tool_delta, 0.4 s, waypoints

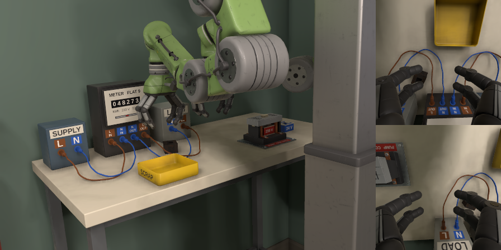R 66 252 1213, -3 100 0, -83 -3 -56, 60, tips 18 -38 139, 18 38 138, -18 38 139, -18 -38 139. L -95 253 1103, -4 100 -1, -83 -4 -56, 60, tips 18 38 138, 18 -38 139, -18 -38 139, -18 38 139. Base. Camera 1218, -1 23 97, 100 6 0

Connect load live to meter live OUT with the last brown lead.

R509498495503502499499t500500500i500500500m500500500r500501500 L510502495505502499499t500500500i500500500m500500500r500500500 B500500500
